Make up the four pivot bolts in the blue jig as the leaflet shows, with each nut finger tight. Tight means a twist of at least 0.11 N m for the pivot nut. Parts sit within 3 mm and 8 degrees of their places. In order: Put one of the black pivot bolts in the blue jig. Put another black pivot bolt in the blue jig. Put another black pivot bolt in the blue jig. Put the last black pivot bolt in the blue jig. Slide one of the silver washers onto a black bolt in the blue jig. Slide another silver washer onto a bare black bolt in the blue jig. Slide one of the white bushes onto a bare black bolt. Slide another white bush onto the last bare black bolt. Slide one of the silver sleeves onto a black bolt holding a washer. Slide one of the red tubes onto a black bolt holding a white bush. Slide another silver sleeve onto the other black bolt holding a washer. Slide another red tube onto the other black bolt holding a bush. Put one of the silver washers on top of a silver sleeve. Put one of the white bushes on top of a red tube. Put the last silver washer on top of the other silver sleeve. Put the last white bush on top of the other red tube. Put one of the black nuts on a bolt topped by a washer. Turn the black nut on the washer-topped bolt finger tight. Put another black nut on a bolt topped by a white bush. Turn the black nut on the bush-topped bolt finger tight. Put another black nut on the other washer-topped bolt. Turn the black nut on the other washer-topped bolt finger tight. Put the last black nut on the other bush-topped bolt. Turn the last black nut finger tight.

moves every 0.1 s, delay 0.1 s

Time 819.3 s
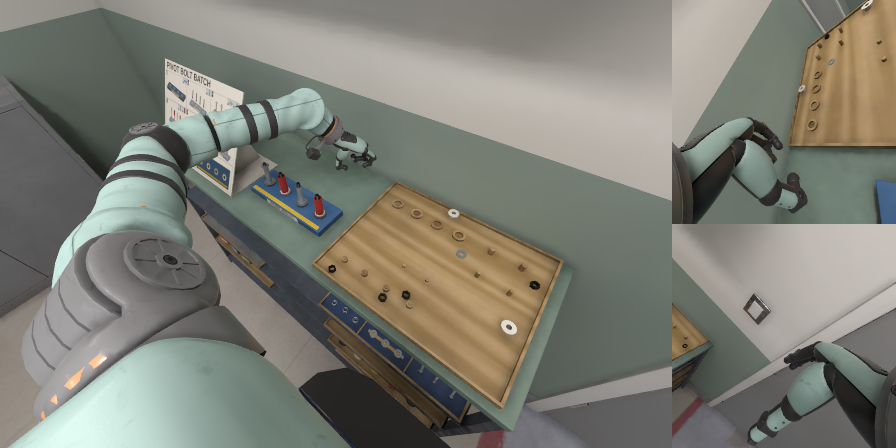C551 R627519247500600500565500576080t513490603i518589604m503590605e611518169 L513615392502599512400502494023t514485591i514436591m505464562e430564345 E540547

L546502485502511499500
L546503485503511500500
L546504484503511500500
L545504485502511500500
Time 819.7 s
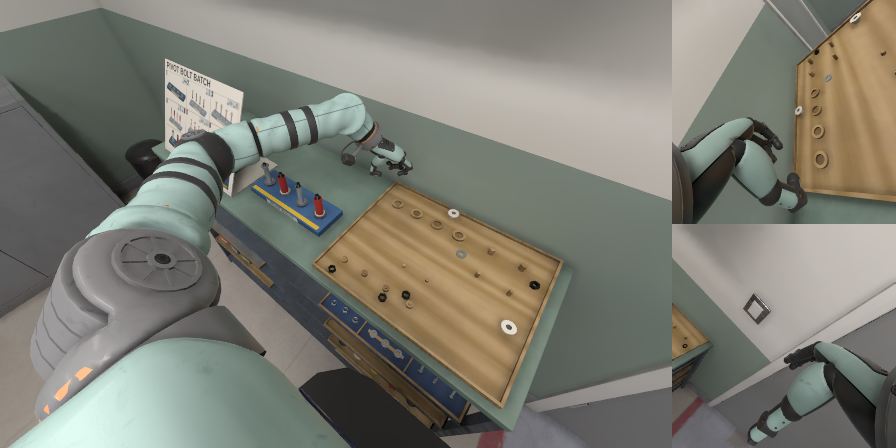C551 R627519247500600500565500576080t513490603i518589604m503590605e611518169 L534617385504599514401502512023t514485591i514436591m505464562e446570348 E540547

L545505486502511500500
L545507486503511500500
L545509485503511500500
L544512485503511499500
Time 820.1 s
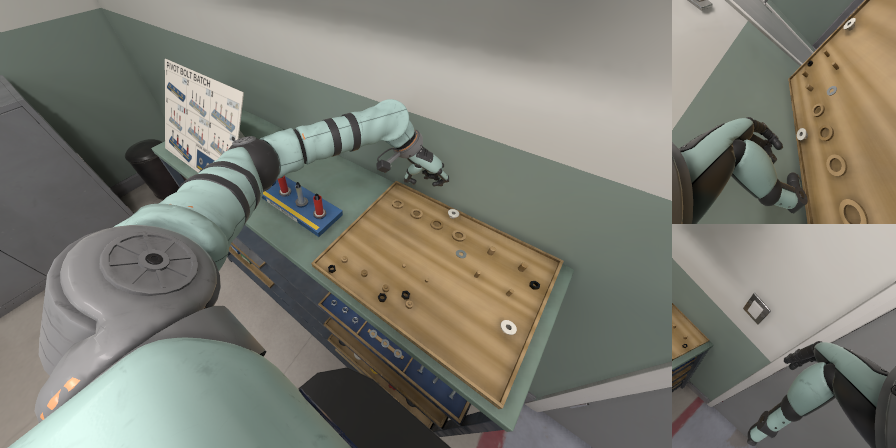C551 R627519247500600500565500576080t513490603i518589604m503590605e611518169 L555621379506598516404501529023t514485591i514436591m505464562e466574347 E540547

L542515487503510499500
L534517489502509500500
L525519492502508500500
L513516495502505499500
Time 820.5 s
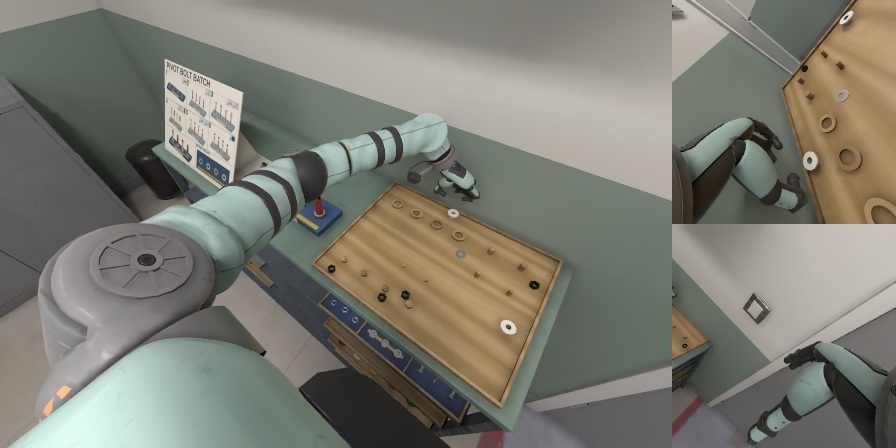C551 R627519247500600500565500576080t513490603i518589604m503590605e610518169 L571630374508598518410500543023t514485591i514436591m505464562e485577341 E540547

L503511498501502499500
hold
L498500500501500500500
hold
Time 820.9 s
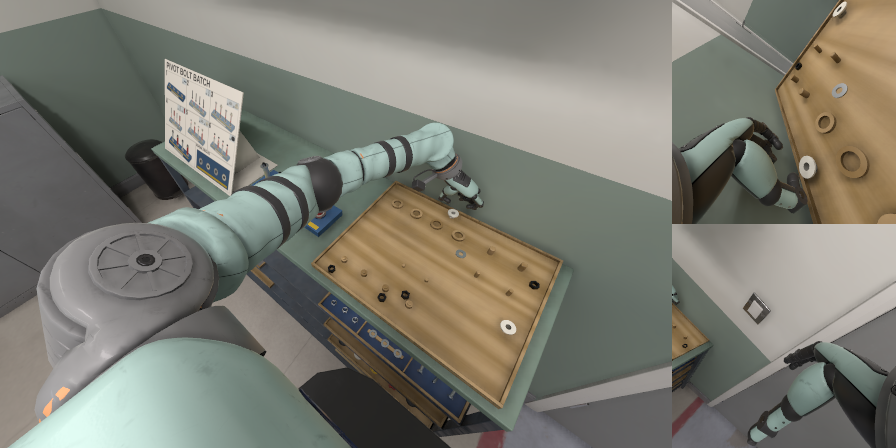C551 R627519247500600500565500576080t513490603i518589604m503590605e610518169 L572633374509598519411500545023t514485591i514436591m505464562e488578340 E540547

hold
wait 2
L497499500
hold
L497498500
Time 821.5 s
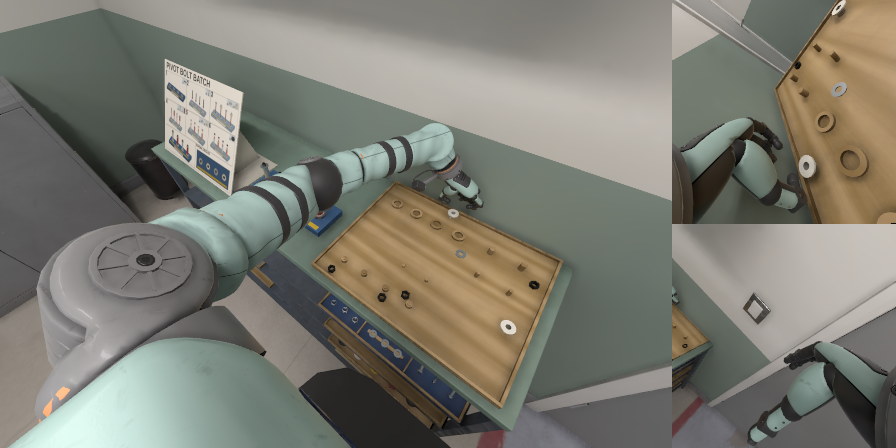C551 R627519247500600500565500576080t513490603i518589604m503590605e610518169 L572633374509598519411500545023t514485591i514436591m505464562e487578340 E540547

hold
hold
hold
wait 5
L500502500
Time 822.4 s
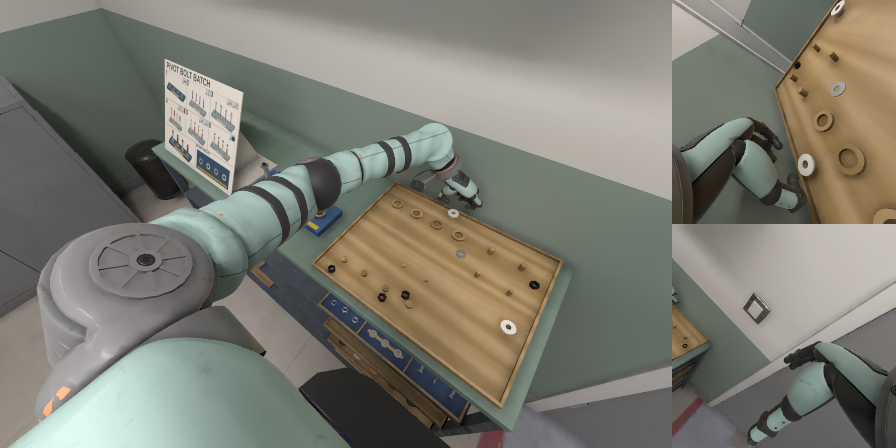C551 R627519247500600500565500576080t513490603i518589604m503590605e610518169 L572633374509598519411500545023t514485591i514436591m505464562e487578340 E540547

L500507500
L500512500
L500515500
L499513500
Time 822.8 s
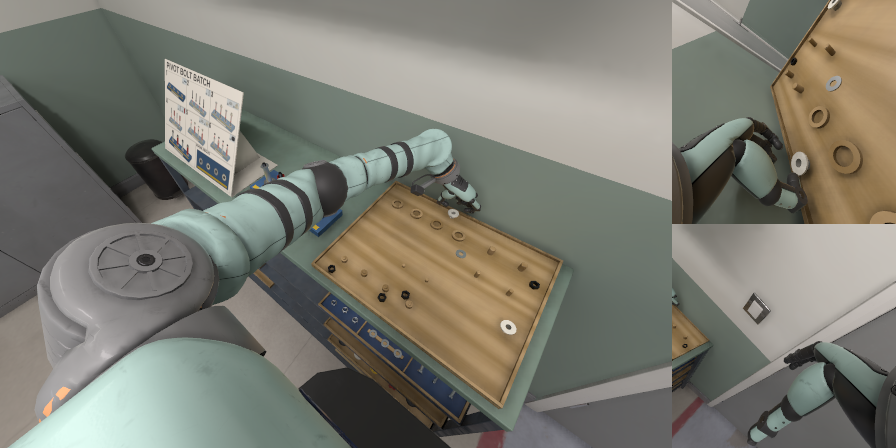C551 R627519247500600500565500576080t513490603i518589604m503590605e610518169 L572639374509598519411500545023t514485591i514436591m505464562e491580337 E540547

L498511499
L498507499500500500500
L499502499
L499499499
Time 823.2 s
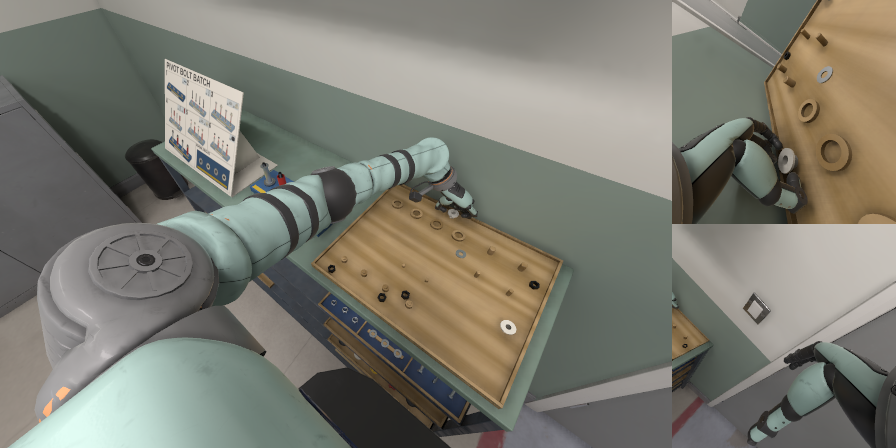C551 R627519247500600500565500576080t513490603i518589604m503590605e610518169 L572643375509598519411500545023t514485591i514436591m505464562e494580335 E540547

L498499499
hold
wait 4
L498498498
hold
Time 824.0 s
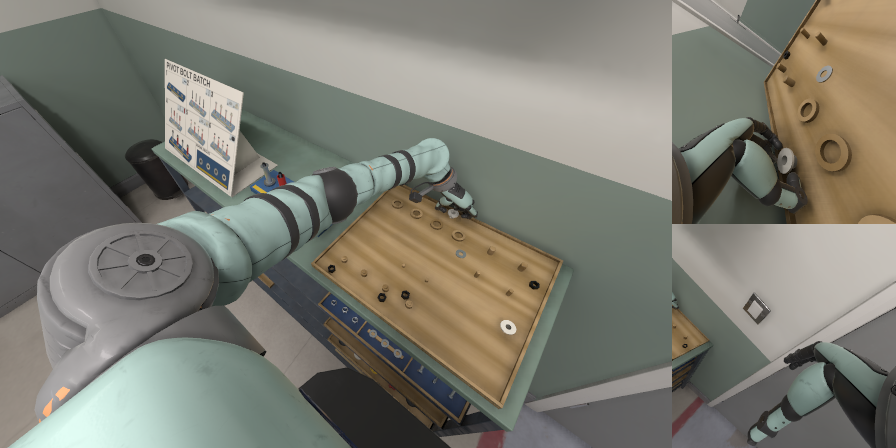C551 R627519247500600500565500576080t513490603i518589604m503590605e610518169 L572643374509598519411500545023t514485591i514436591m505464562e493581336 E540547

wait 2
Lt500495500i500505500
hold
Li500505500
Li500505500
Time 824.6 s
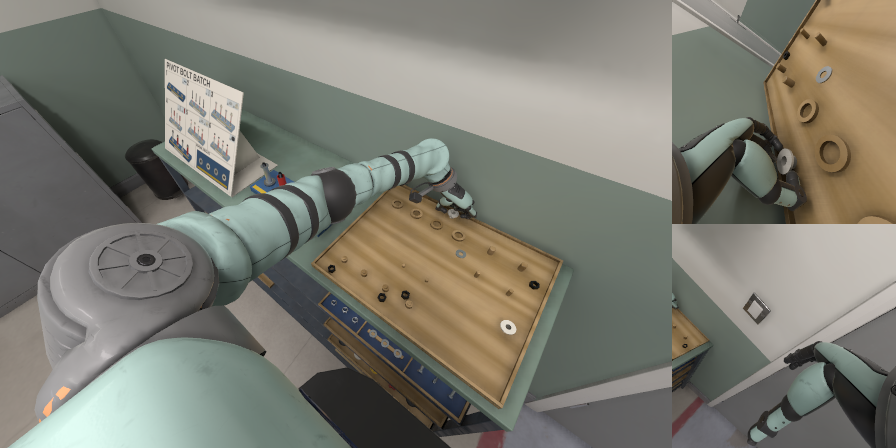C551 R627519247500600500565500576080t513490603i518589604m503590605e610518169 L572643374509598519411500545017t514482591i514440591m505464562e493581336 E540547

Lt500498499i500505500
Li501505500
Lt500500499i500501499
Lm500500498
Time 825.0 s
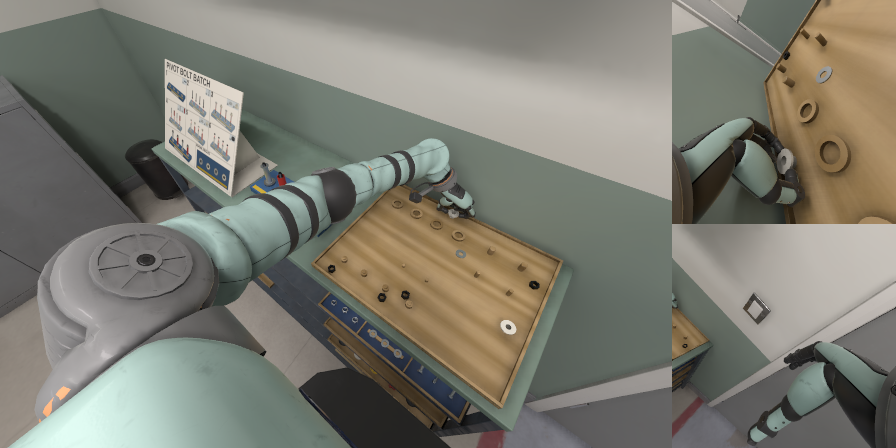C551 R627519247500600500565500576080t513490603i518589604m503590605e610518169 L572643374509598519411500545014t514481590i514444592m505464562e493581336 E540547

Lt500497500i500503499m500500497
hold
Lm500500498
Lm500500498
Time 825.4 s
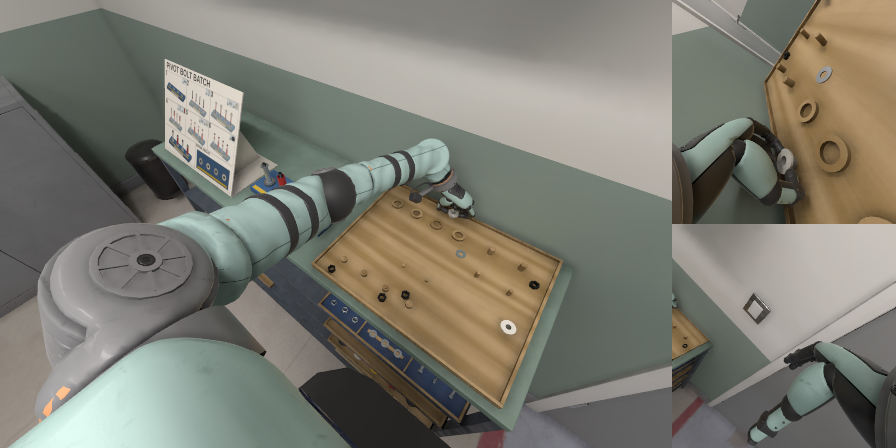C551 R627519247500600500565500576080t513490603i518589604m503590605e610518169 L572643374509598519411500545014t514480591i514444592m505464559e493581336 E540547

Lt501498499
hold
hold
Lm500501499
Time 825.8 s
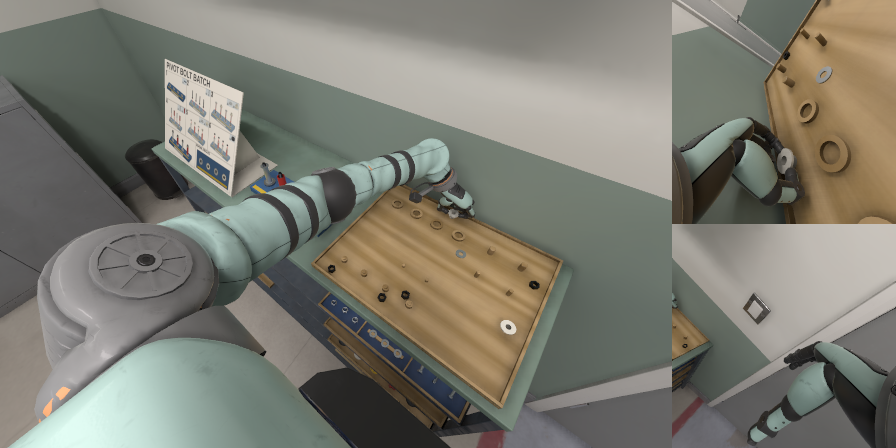C551 R627519247500600500565500576080t513490603i518589604m503590605e610518169 L572643374509598519411500545013t515479591i514444592m505464558e493581336 E540547

Lt499499499
hold
Lm500501499
hold
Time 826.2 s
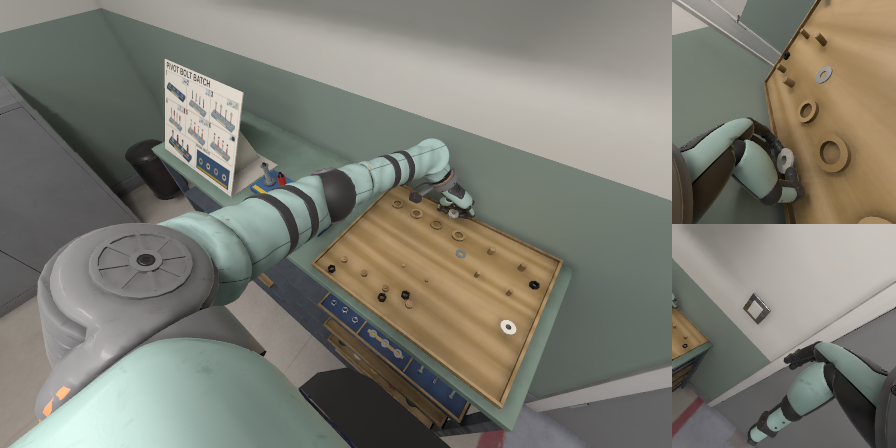C551 R627519247500600500565500576080t513490603i518589604m503590605e610518169 L572643374509598519411500545012t514479590i514444592m505465557e493581336 E540547

hold
hold
hold
L498494499
L497490499
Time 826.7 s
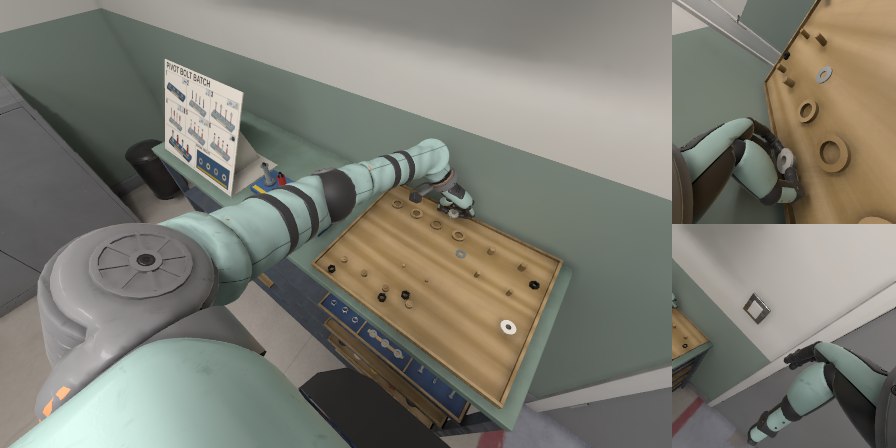C551 R627519247500600500565500576080t513490603i518589604m503590605e610518169 L572642374509598519411500545012t514479590i514444592m505465556e493581336 E540547

L492485501
L486481502500499500500e477496514
L477480504500498500500e467495517
L467480506499498499500
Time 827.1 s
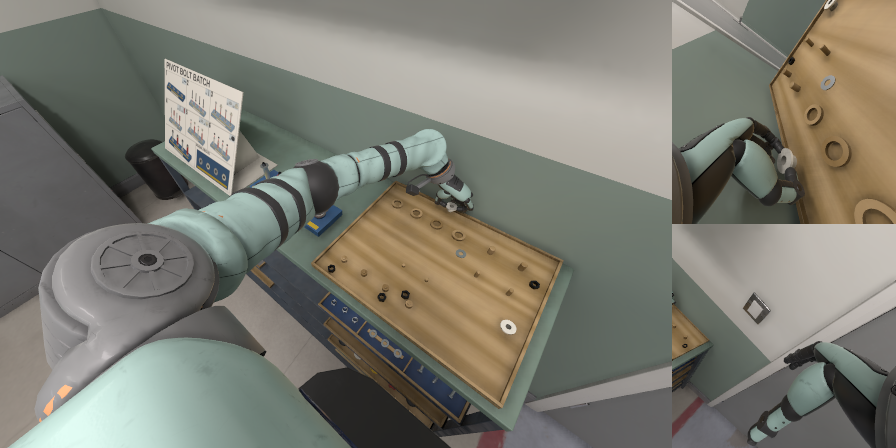C551 R627519247500600500565500576080t513490603i518589604m503590605e610518169 L566635375509598520410499544012t514479590i514444592m505465556e481579342 E540547

L460478508499498499500
L456479509499498500500
L454481510499497500500
L454482510499497500500
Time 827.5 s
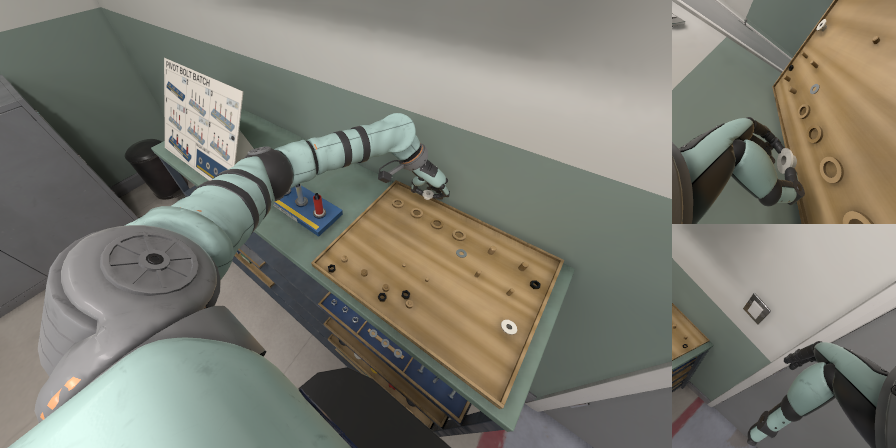C551 R627519247500600500565500576080t513490603i518589604m503590605e611518169 L548626380509598520408500540012t514479590i514444592m505465556e461576347 E540547

L454483510499498500500
L453484511499498500500
L453485511500497500500
L453486510500497500500
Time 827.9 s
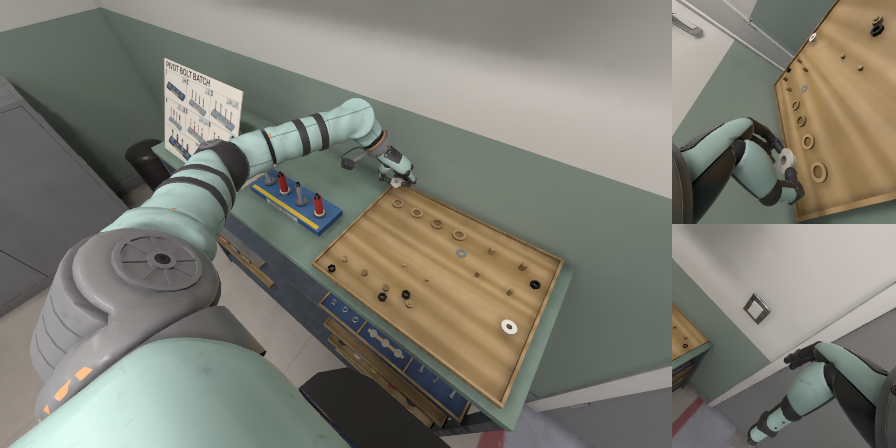C551 R627519247500600500565500576080t513490603i518589604m503590605e611518169 L528619384508598520407500536012t514479590i514444592m505465556e443571347 E540547

L453486510499498500500
L453487510499497501500e470484494
L453488511500497501500e471483492
L453489510500498500500e473485491
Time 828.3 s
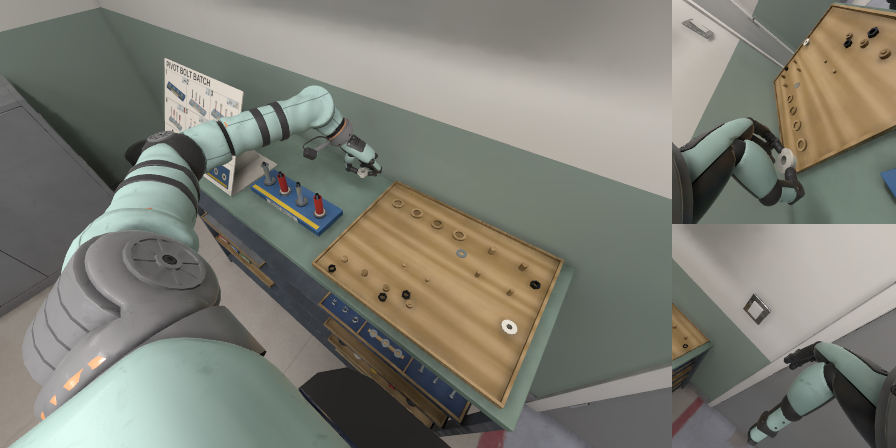C551 R627519247500600500565500576080t513490603i518589604m503590605e611518169 L508614389507598520405500532012t514479590i514444592m505465556e428565344 E540547

L452489510499498500500
L453490510499497500500
L453492510500497500500
L453493510500497501500
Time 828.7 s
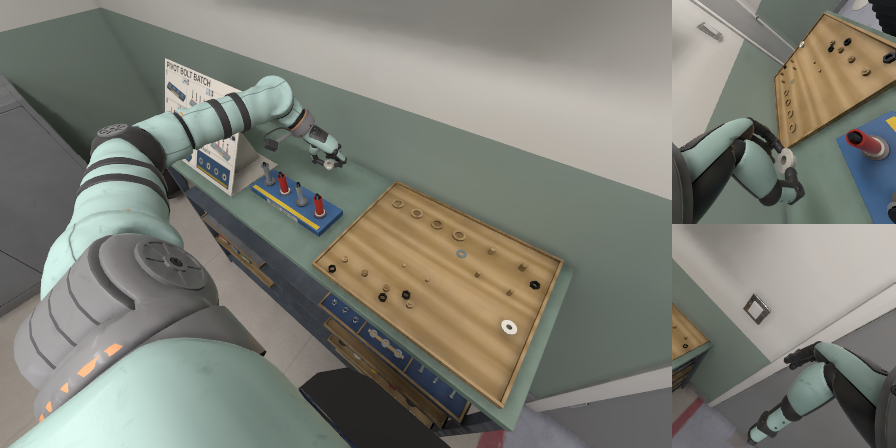C551 R627519247500600500565500576080t513490603i518589604m503590605e611518169 L486611394507598520404501528012t514479590i514444592m505465556e417559339 E540547

L453495510500497501500
L453497510500497500500
L456501509500498500500
L462505508500498501500
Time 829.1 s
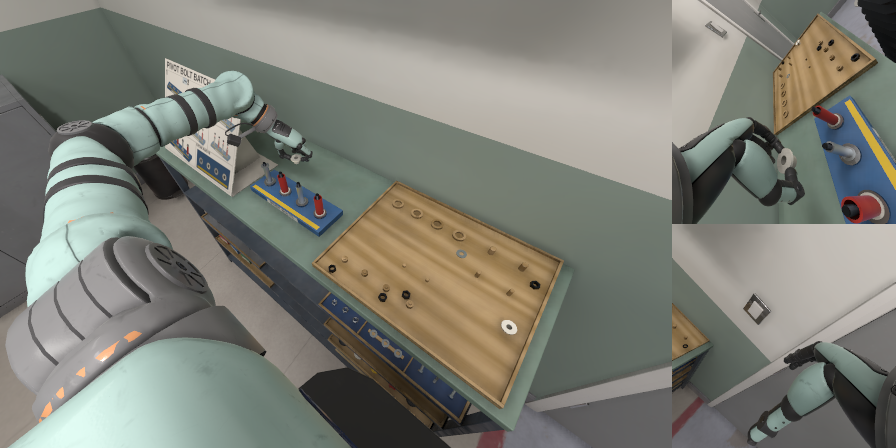C551 R627519247500600500565500576080t513490603i518589604m503590605e611518169 L466610399506598520403501524012t514479590i514444592m505465556e410555335 E540547

L472510505
L482513503500499500500e499512498
L491511501500499500500e500512498
L497507500
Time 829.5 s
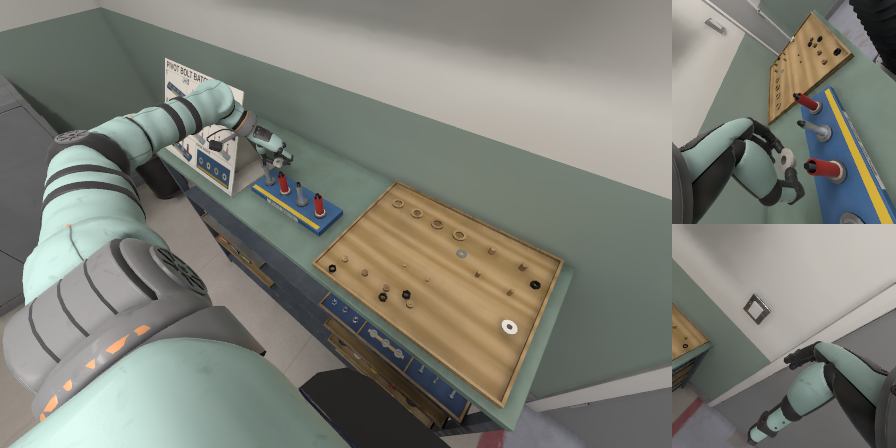C551 R627519247500600500565500576080t513490603i518589604m503590605e611518169 L457616401505598520403501523012t514479590i514444592m505465556e409559334 E540547

L499503499
hold
hold
hold
hold
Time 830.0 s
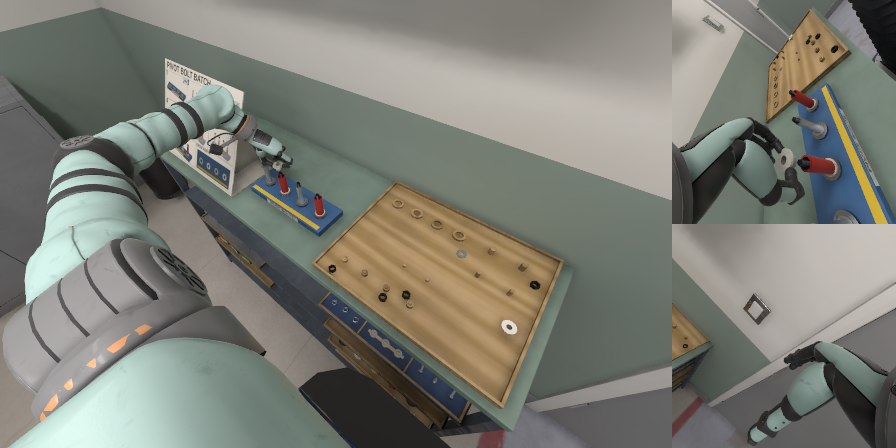C551 R627519247500600500565500576080t513490603i518589604m503590605e611518169 L457617402505598520403500522012t514479590i514444592m505465556e410560334 E540547

hold
L502498499
hold
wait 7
L499502498
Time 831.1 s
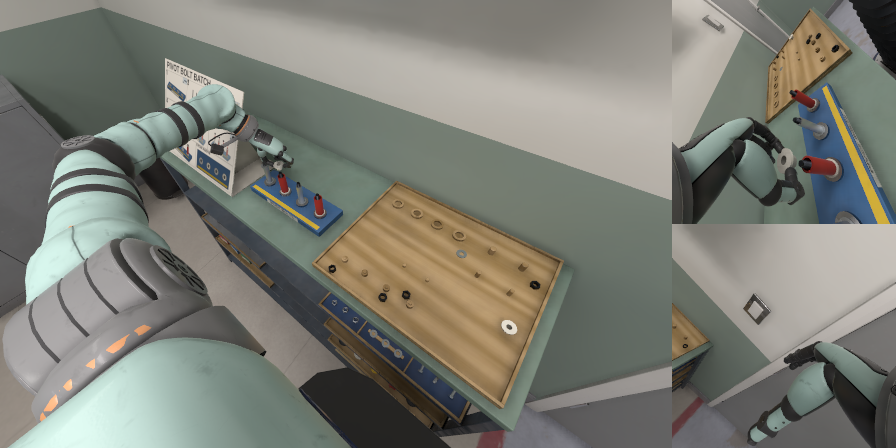C551 R627519247500600500565500576080t513490603i518589604m503590605e611518169 L457617402505598520403500522012t514479590i514444592m505465556e410560334 E540547

L498506498
L499505499
L500503499
L500503499
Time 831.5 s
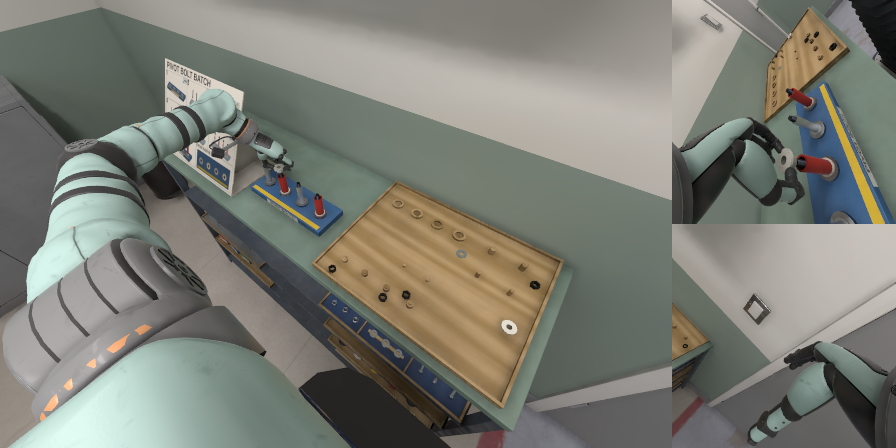C551 R627519247500600500565500576080t513490603i518589604m503590605e611518169 L457620402505598520403500522012t514479590i514444592m505465556e410562334 E540547

L499503499
L499502499
L500501498
L500500498
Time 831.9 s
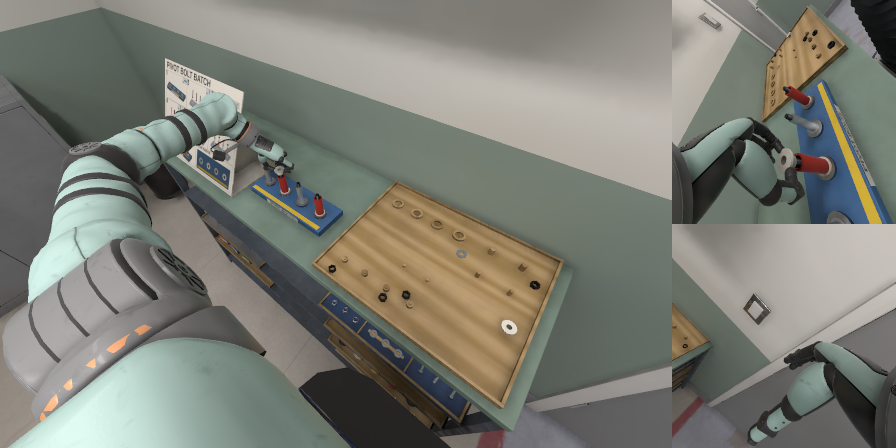C551 R627519247500600500565500576080t513490603i518589604m503590605e611518169 L457621402505598520403500522012t514479590i514444592m505465556e410563334 E540547

hold
hold
L500500499499500499500
L500501499498500498500
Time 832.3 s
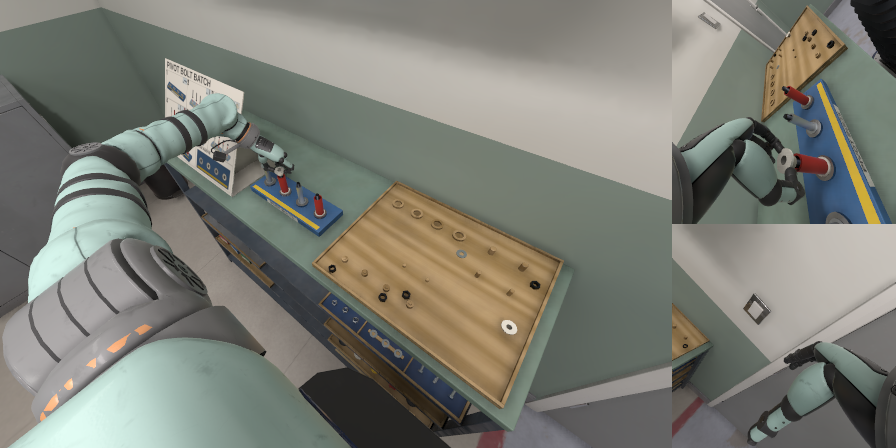C551 R627519247500600500565500576080t513490603i518589604m503590605e611518169 L457622402506598519403501522012t514479590i514444592m505465556e411563334 E540547

L500501499
L500501499
L500501498e501507500
L500500498e501508500
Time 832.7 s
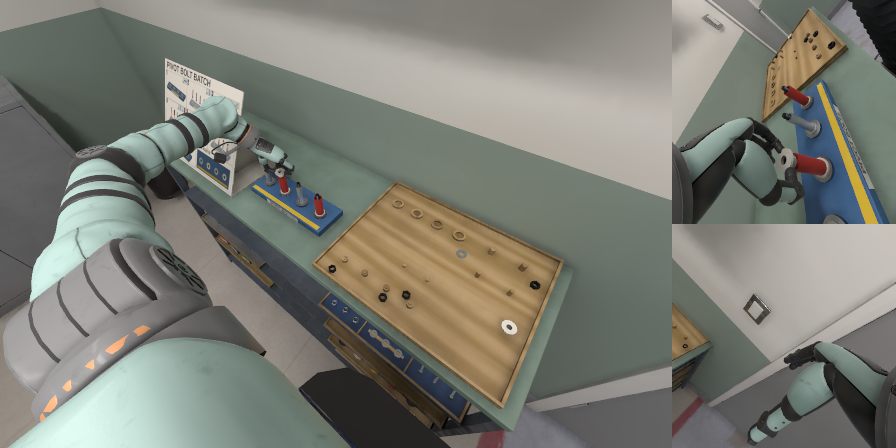C551 R627519247500600500565500576080t513490603i518589604m503590605e611518169 L457623401507598518403502523012t514479590i514444592m505465556e411565334 E540547

L500500499
L500500499
L500500499500500500500
hold
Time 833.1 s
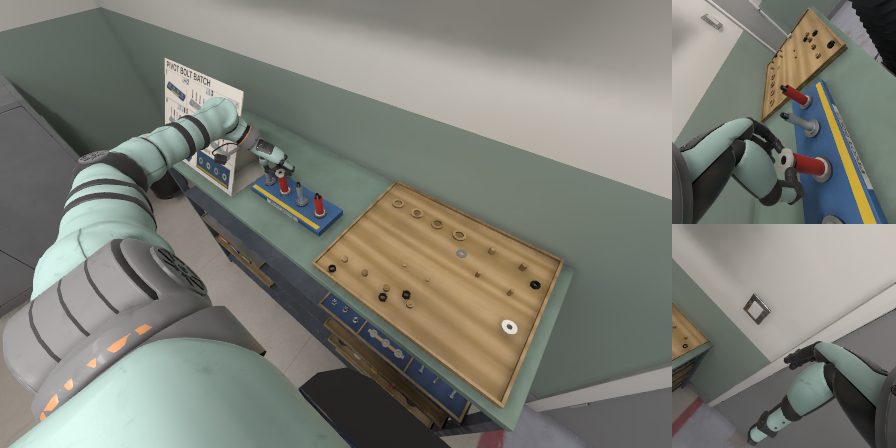C551 R627519247500600500565500576080t513490603i518589604m503590605e611518169 L457624401507598518403503522012t514479590i514444592m505465556e411567334 E540547

hold
Li501502499m500500499
Li500501500
Lt500501500i500499500m500500501
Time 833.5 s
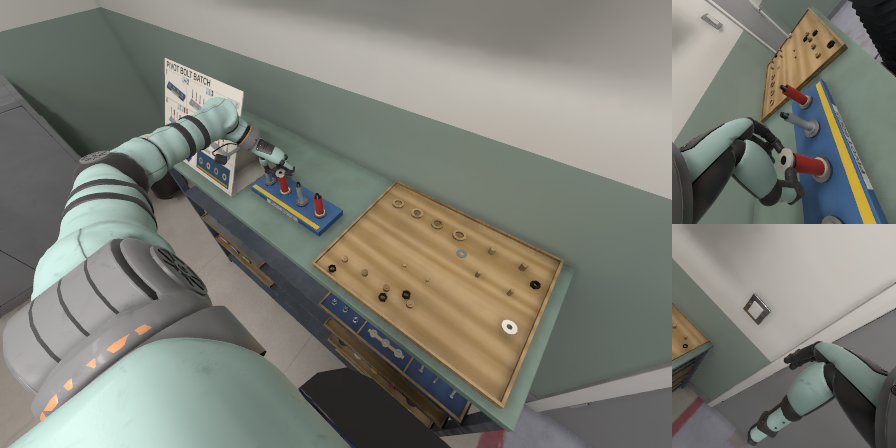C551 R627519247500600500565500576080t513490603i518589604m503590605e611518169 L457624401507598518403503522012t514479590i514443592m505465555e411567334 E540547

Lt500502500m500500501
Lt500503500i500498499
Lt500503500i500498499
Lt499504500i499496500
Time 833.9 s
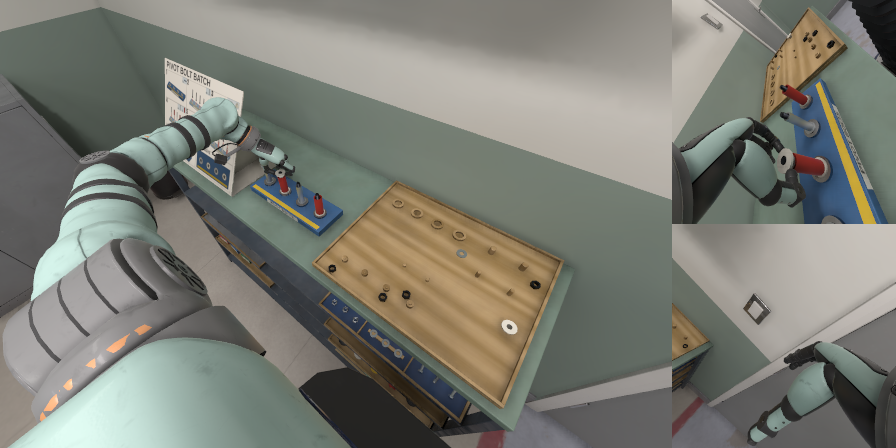C551 R627519247500600500565500576080t513490603i518589604m503590605e611518169 L457624401507598518403503522016t514482590i514441591m505465556e411567334 E540547

Lt499502500i499496500m500500502
Lt500501500m500499504
Lm500499504
Lm500499504
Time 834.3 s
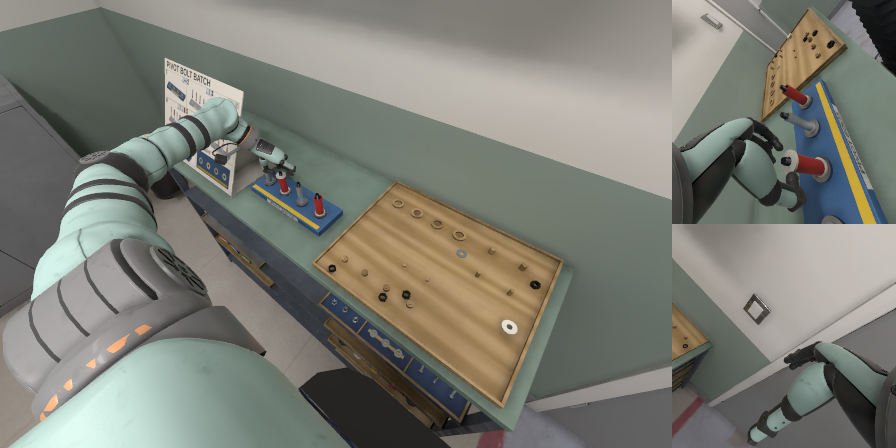C551 R627519247500600500565500576080t513490603i518589604m503590605e611518169 L457624401507598518403503522020t514484590i514437592m505465560e411567334 E540547

hold
Lm500499502
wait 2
L500492498t500499500i500501500
L502485497
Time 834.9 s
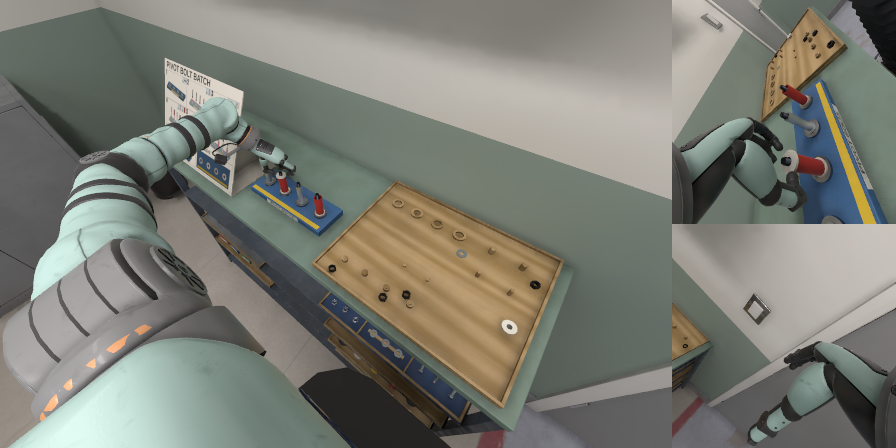C551 R627519247500600500565500576080t513490603i518589604m503590605e611518169 L457624401507598518403503522021t514484590i514437592m505464562e411566334 E540547

L513482492499500500500
L526482486498501500500
L537486481498501501500
L543490478498501501500
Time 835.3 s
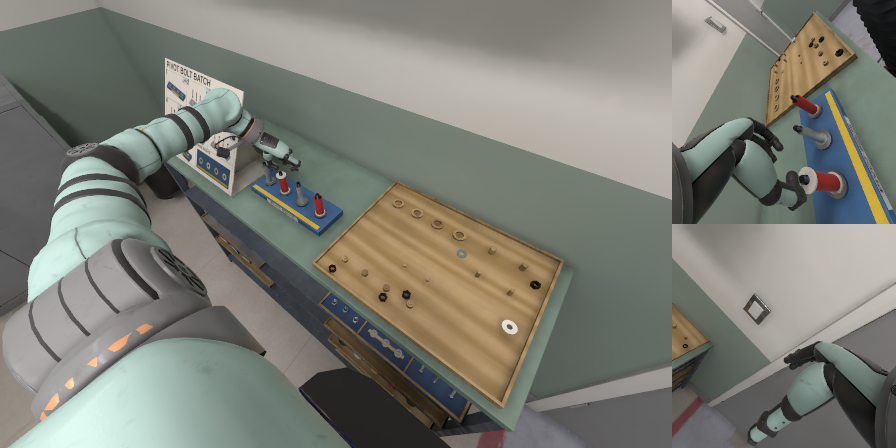C551 R627519247500600500565500576080t513490603i518589604m503590605e611518169 L465617397506598516403502523020t514483590i514438592m505463563e410562334 E540547

L545493477498501500500
L545495476498501500500
L545496476498502500500
L545497476498502500500
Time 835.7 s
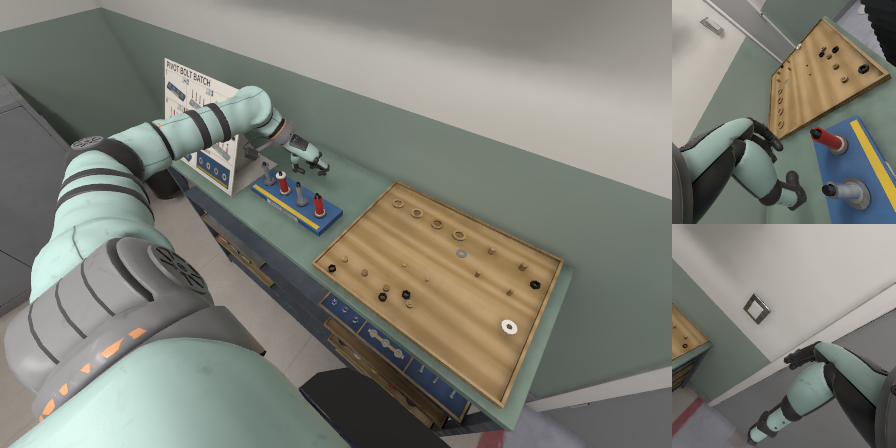C551 R627519247500600500565500576080t513490603i518589604m503590605e611518169 L485615387504599514403501524020t514483590i514438592m505463563e414562337 E540547

L545499477498501500500
L545499477498501500500
L544500477498501500500e524508512
L544501477498501500500
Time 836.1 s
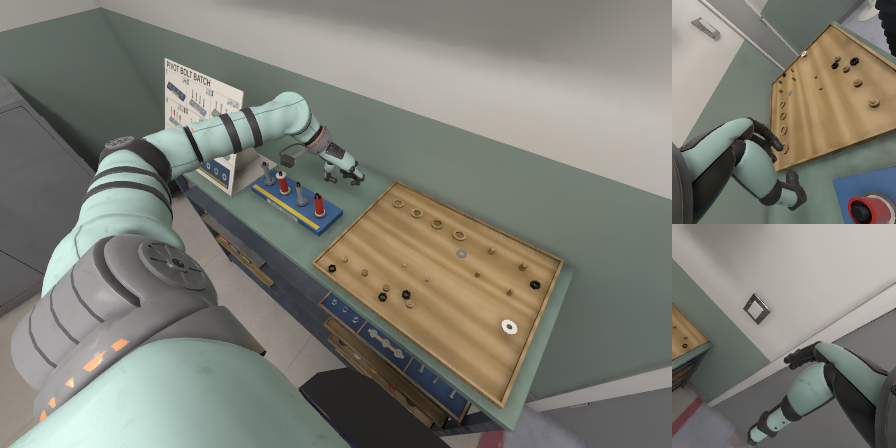C551 R627519247500600500565500576080t513490603i518589604m503590605e611518169 L505615377503599510404501526020t514483590i514438592m505463563e423566341 E540547

L545502476498501500500
L545503476498502500500
L544503477498502500500
L543504477498501500500
